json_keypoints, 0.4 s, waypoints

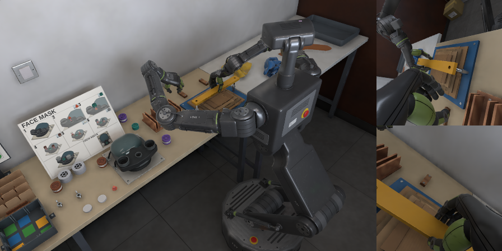R 479 -60 111, 0 8 -100, 100 3 0, 34, tips 15 21 124, 21 70 125, 4 70 125, -12 69 122, -27 67 109. L 559 171 176, 30 -21 -93, 58 82 0, 26, tips 15 -26 124, 21 -68 125, 4 -67 125, -13 -68 122, -28 -70 110. Base. Camera -506 902 1128, 58 -44 -69, -65 -76 -7
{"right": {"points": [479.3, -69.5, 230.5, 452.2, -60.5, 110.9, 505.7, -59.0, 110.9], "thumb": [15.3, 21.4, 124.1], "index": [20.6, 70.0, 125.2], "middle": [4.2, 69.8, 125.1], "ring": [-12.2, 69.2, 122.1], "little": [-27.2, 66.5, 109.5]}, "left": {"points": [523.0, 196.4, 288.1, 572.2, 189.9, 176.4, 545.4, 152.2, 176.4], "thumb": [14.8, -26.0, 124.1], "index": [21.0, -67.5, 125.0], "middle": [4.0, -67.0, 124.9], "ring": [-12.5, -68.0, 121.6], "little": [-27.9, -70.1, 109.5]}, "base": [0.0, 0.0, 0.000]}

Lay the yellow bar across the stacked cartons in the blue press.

{"right": {"points": [481.8, -68.9, 219.1, 461.9, -60.0, 99.5, 500.6, -58.5, 99.4], "thumb": [16.3, 63.3, 106.2], "index": [20.6, 45.4, 116.9], "middle": [3.9, 57.3, 120.8], "ring": [-11.5, 61.6, 120.1], "little": [-27.1, 66.5, 109.5]}, "left": {"points": [522.9, 196.6, 288.2, 572.1, 190.1, 176.5, 545.3, 152.4, 176.5], "thumb": [14.9, -25.9, 124.1], "index": [21.0, -66.8, 124.7], "middle": [3.9, -67.1, 124.8], "ring": [-12.5, -68.1, 121.6], "little": [-27.8, -70.3, 109.5]}}
